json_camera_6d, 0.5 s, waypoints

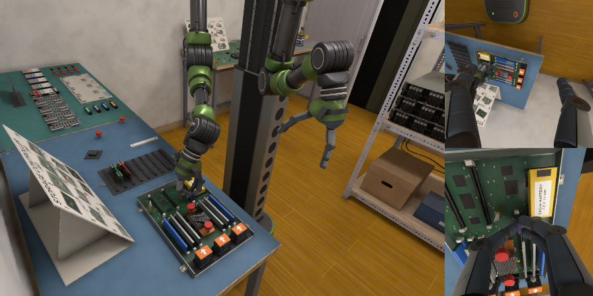R -107 150 925, 1 78 62, 77 -40 50, 0, tips 0 -9 145, 12 8 146, -12 8 146. L 221 -8 745, -38 73 56, 64 65 -41, 126, tips 0 75 145, 12 -74 147, -12 -74 146. Base. Camera 702, 7 -82 -57
{"right": {"position": [-0.107, 0.150, 0.925], "rotation": [-0.640, -0.473, 0.606, 0.768, -0.401, 0.499], "gripper": 0.000, "thumb": [0.000, -0.009, 0.145], "index": [0.012, 0.008, 0.146], "middle": [-0.012, 0.008, 0.146]}, "left": {"position": [0.221, -0.008, 0.745], "rotation": [0.670, -0.200, 0.714, 0.636, 0.651, -0.414], "gripper": 0.126, "thumb": [0.000, 0.075, 0.145], "index": [0.012, -0.074, 0.147], "middle": [-0.012, -0.074, 0.146]}, "base": [0.000, 0.000, 0.000]}

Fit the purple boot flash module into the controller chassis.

{"right": {"position": [-0.107, 0.156, 0.930], "rotation": [-0.640, -0.473, 0.606, 0.769, -0.402, 0.498], "gripper": 0.000, "thumb": [0.000, 0.005, 0.139], "index": [0.012, -0.003, 0.142], "middle": [-0.012, -0.003, 0.141]}, "left": {"position": [0.220, -0.008, 0.745], "rotation": [0.671, -0.200, 0.714, 0.636, 0.650, -0.415], "gripper": 0.126, "thumb": [0.000, 0.074, 0.146], "index": [0.012, -0.074, 0.146], "middle": [-0.012, -0.074, 0.146]}, "base": [0.000, 0.000, 0.000]}
